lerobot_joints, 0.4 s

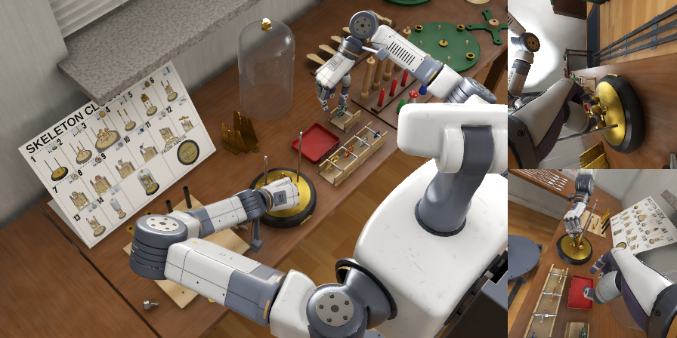R joints 40 51 -24 85 95 -97 -52, 510 -325 205, -17 5 -98, 26 97 0, 18, tips 15 24 124, 15 70 125, 7 43 74, -10 40 66, -21 39 59. L joints 86 20 -128 99 43 3 -21, 466 -78 73, 52 -43 -74, 61 79 -3, 11, tips 15 -29 124, 16 -64 125, 7 -45 63, -10 -42 56, -22 -42 51. Torso joints 718. Base. Camera -84 528 1322, 43 -40 -81, -70 -71 -2
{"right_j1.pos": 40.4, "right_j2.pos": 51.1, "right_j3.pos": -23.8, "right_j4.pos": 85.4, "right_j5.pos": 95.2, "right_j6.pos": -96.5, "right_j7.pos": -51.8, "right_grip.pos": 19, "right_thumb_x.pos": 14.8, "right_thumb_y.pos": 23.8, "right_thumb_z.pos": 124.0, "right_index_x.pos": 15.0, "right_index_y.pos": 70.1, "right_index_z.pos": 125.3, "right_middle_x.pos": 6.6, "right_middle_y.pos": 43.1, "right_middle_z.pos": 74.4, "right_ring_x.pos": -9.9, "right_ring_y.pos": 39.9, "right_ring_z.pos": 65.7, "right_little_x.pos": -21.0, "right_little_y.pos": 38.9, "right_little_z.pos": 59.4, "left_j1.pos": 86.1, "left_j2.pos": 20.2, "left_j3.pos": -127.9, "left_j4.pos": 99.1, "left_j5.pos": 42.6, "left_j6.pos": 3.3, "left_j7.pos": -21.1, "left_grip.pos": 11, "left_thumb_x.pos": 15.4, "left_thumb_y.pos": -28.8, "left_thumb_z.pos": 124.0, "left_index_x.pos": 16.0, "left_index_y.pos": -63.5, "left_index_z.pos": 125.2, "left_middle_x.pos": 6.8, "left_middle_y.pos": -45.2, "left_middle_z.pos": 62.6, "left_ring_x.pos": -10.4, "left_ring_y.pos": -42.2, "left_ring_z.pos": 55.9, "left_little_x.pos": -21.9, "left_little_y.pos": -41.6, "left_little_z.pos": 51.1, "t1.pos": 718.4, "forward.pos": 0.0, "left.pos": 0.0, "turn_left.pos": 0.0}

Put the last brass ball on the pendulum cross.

{"right_j1.pos": 40.4, "right_j2.pos": 51.1, "right_j3.pos": -23.8, "right_j4.pos": 85.5, "right_j5.pos": 95.2, "right_j6.pos": -96.5, "right_j7.pos": -51.7, "right_grip.pos": 19, "right_thumb_x.pos": 15.0, "right_thumb_y.pos": 24.2, "right_thumb_z.pos": 124.1, "right_index_x.pos": 14.9, "right_index_y.pos": 69.0, "right_index_z.pos": 125.3, "right_middle_x.pos": 6.5, "right_middle_y.pos": 43.2, "right_middle_z.pos": 74.0, "right_ring_x.pos": -9.9, "right_ring_y.pos": 40.0, "right_ring_z.pos": 65.9, "right_little_x.pos": -20.7, "right_little_y.pos": 38.9, "right_little_z.pos": 59.4, "left_j1.pos": 84.5, "left_j2.pos": 20.3, "left_j3.pos": -127.0, "left_j4.pos": 98.3, "left_j5.pos": 41.8, "left_j6.pos": 2.8, "left_j7.pos": -22.0, "left_grip.pos": 0, "left_thumb_x.pos": 16.0, "left_thumb_y.pos": -37.0, "left_thumb_z.pos": 121.7, "left_index_x.pos": 17.0, "left_index_y.pos": -54.9, "left_index_z.pos": 122.7, "left_middle_x.pos": 6.8, "left_middle_y.pos": -45.2, "left_middle_z.pos": 62.6, "left_ring_x.pos": -10.1, "left_ring_y.pos": -42.1, "left_ring_z.pos": 56.0, "left_little_x.pos": -21.3, "left_little_y.pos": -40.9, "left_little_z.pos": 51.3, "t1.pos": 718.5, "forward.pos": 0.0, "left.pos": 0.0, "turn_left.pos": 0.0}
